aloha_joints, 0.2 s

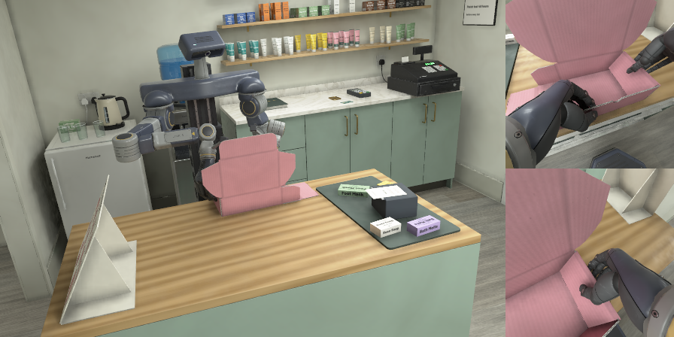R joints 26 85 -91 111 53 -98 145, 467 -69 919, 19 36 -91, 58 -79 -19, 26, tips 18 28 123, 21 73 125, 4 64 124, -12 65 122, -27 66 109. L joints 49 12 -45 129 39 -98 29, 384 100 912, -11 -57 -81, -99 4 10, 0, tips 19 -40 122, 23 -52 124, 5 -54 123, -12 -54 121, -26 -53 109. Torso joints 527. Base. Camera 1887 -314 1555, -90 25 -35, 29 95 -8
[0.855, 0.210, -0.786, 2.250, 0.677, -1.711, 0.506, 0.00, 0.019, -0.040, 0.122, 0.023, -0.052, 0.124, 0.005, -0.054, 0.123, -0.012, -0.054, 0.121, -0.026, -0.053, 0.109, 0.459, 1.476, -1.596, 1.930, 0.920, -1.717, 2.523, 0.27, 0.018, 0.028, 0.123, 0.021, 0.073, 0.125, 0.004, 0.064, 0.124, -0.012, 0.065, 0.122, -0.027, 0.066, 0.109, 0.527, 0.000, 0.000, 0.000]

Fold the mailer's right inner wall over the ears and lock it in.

[0.853, 0.196, -0.793, 2.243, 0.658, -1.707, 0.501, 0.00, 0.020, -0.072, 0.104, 0.019, -0.035, 0.115, 0.005, -0.047, 0.120, -0.012, -0.051, 0.120, -0.027, -0.052, 0.109, 0.413, 1.479, -1.619, 1.903, 0.925, -1.753, 2.526, 0.11, 0.018, 0.030, 0.122, 0.021, 0.075, 0.125, 0.004, 0.066, 0.124, -0.012, 0.072, 0.122, -0.027, 0.072, 0.109, 0.527, 0.000, 0.000, 0.000]
